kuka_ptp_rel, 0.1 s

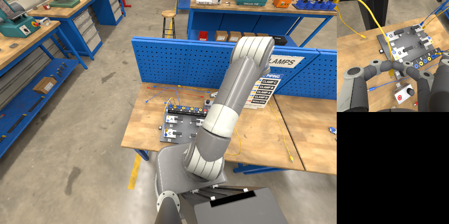R joints 34 47 -23 86 -124 -115 108, 364 -315 236, -35 59 -73, 72 67 19, 0, tips 0 -14 159, 30 119 162, 0 7 162, -30 118 162. Torso joints 875. Base. Camera 7 143 889, 51 -10 -85, -19 -98 0

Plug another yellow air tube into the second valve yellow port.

PTP_REL {A1 -0.06, A2 2.29, A3 2.01, A4 -1.15, A5 4.00, A6 -3.42, A7 5.38}
